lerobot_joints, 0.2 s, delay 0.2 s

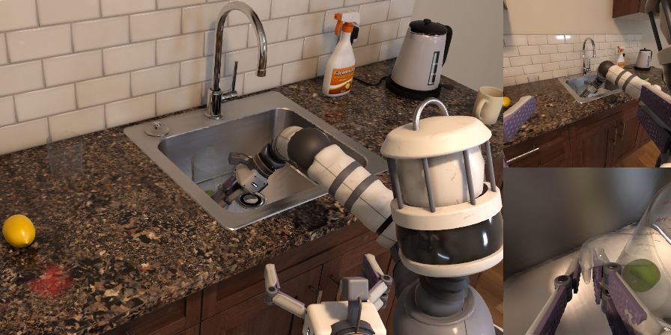R joints 132 26 -54 75 -84 71 -121, 477 -547 812, 65 21 -73, 32 -95 2, 15. L joints 170 84 80 139 -29 -32 166, 241 85 1203, 28 -96 -7, -96 -28 -1, 120. Torso joints 400. Camera 289 711 1746, 7 -84 -54, -99 -14 9
{"right_j1.pos": 132.1, "right_j2.pos": 25.9, "right_j3.pos": -54.1, "right_j4.pos": 75.0, "right_j5.pos": -84.2, "right_j6.pos": 70.9, "right_j7.pos": -121.4, "right_grip.pos": 12, "left_j1.pos": 170.3, "left_j2.pos": 84.2, "left_j3.pos": 80.2, "left_j4.pos": 138.9, "left_j5.pos": -28.6, "left_j6.pos": -31.6, "left_j7.pos": 166.3, "left_grip.pos": 100, "t1.pos": 400.5}

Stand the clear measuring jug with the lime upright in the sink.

{"right_j1.pos": 131.9, "right_j2.pos": 26.3, "right_j3.pos": -54.1, "right_j4.pos": 74.2, "right_j5.pos": -84.6, "right_j6.pos": 71.3, "right_j7.pos": -120.5, "right_grip.pos": 19, "left_j1.pos": 170.4, "left_j2.pos": 84.2, "left_j3.pos": 80.3, "left_j4.pos": 138.8, "left_j5.pos": -28.6, "left_j6.pos": -31.6, "left_j7.pos": 166.4, "left_grip.pos": 100, "t1.pos": 400.4}
